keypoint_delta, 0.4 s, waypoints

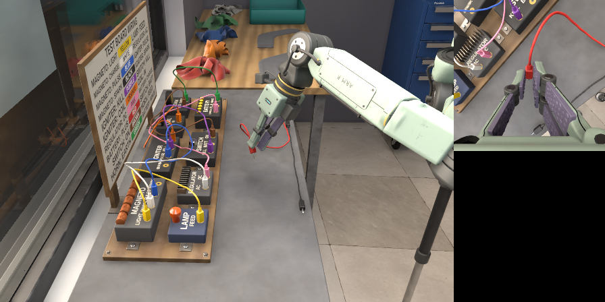R 63 480 828, -40 91 12, 72 23 65, 11. Base. Camera 594, -1 52 85, 100 2 0

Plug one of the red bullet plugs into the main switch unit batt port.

R480523536462465540438455533
